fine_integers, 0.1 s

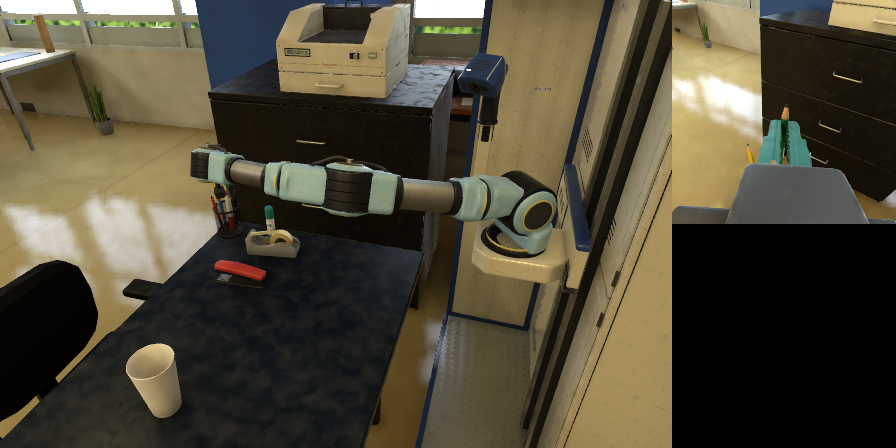R 116 -928 273, -85 -42 -33, -44 90 -2, 6. Camera 1123 -205 783, -79 -30 -53, -34 94 -4
11612,-92794,27347,4189,-18705,3213,583

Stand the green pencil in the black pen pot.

11478,-93003,24714,4229,-18604,3267,28
